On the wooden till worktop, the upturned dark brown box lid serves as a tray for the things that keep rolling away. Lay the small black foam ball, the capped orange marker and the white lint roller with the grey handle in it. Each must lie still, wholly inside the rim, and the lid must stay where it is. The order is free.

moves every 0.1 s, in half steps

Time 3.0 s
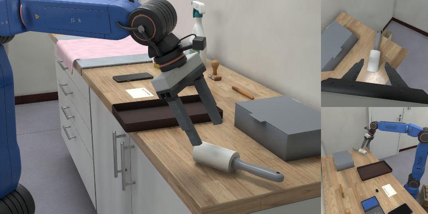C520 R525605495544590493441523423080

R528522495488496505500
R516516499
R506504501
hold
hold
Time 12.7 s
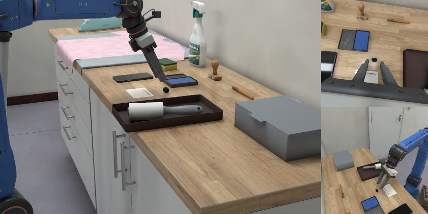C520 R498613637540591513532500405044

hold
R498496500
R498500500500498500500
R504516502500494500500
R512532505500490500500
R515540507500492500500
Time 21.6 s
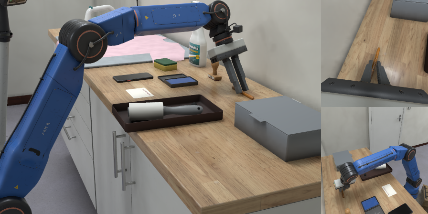C520 R569623631535588469415516450017

R498496500500500500483
hold
R498492500
R498476498
R498458498
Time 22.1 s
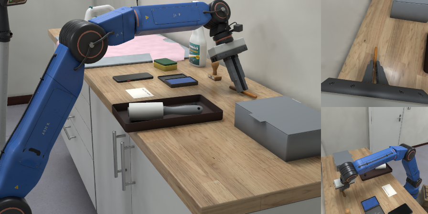C520 R569621631535588469415516450011

R498446500
R498446500
R498454498
R498466498
R498480498
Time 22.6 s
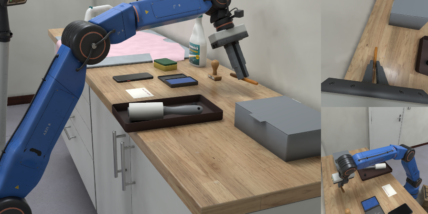C520 R569610631535588469415516450011

hold
hold
R474486482500496500500
R453478464498490500500
R433472450498480500500
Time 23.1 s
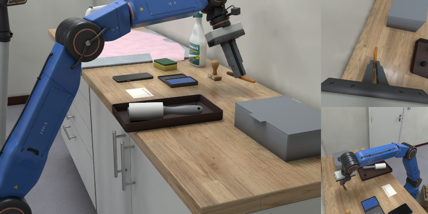C520 R565608627536588470417516447011

R427476444494470501500
R422476443494464503500
R423482445494462505500
R422488443494464505500
R422490443494464505500
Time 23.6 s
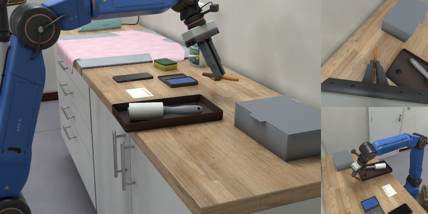C520 R544604612544587478438511422011

R422492443494462505500
R420494443492462505500
R420496443493464507500
R421498445495464507500
R422506443495466507500
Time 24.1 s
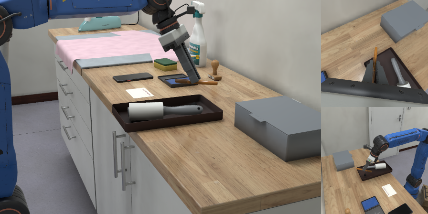C520 R523604597546588489470504405011

R423518445495470507500
R440544457496480504500
R461562471498492502500
R481562488498498502500
R492546497
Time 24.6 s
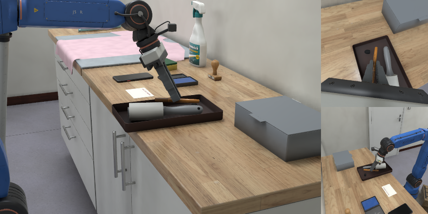C520 R510617587545589493485500401011

R496532500
R498520502500500500516
R498510502
hold
R500496500
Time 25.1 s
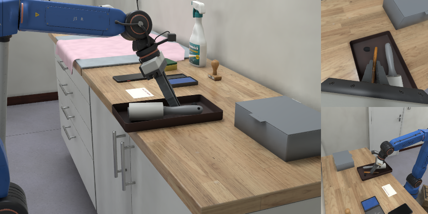C520 R510623587545589493485500401027

hold
hold
hold
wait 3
R498498504
hold
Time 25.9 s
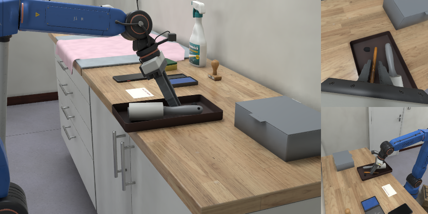C520 R510623587545589493485500401027

R500498504
hold
hold
R494472501
R488444501500500500507
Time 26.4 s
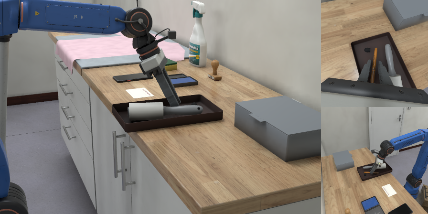C520 R509619587545589493485500401027

R480420502
R476408502500500500540
R470402501500500500540
R464406499500500500540
R462418499500500500540
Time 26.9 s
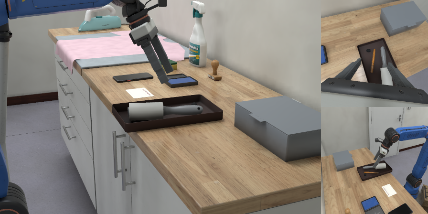C520 R501593587545589494485500401113

R464430497498500500526
R472446497
R480464500
R490482501
hold
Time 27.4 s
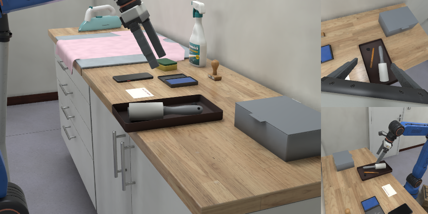C520 R496585586545589493485500401127

hold
R498498502
hold
hold
hold
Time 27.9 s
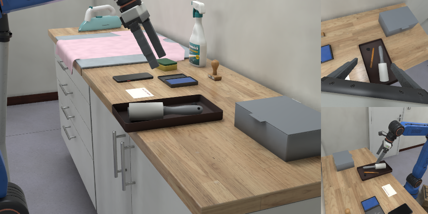C520 R496585586545589493485500401127

hold
hold
hold
hold
hold
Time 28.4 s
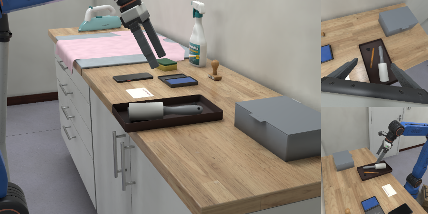C520 R496585586545589493485500401127

done
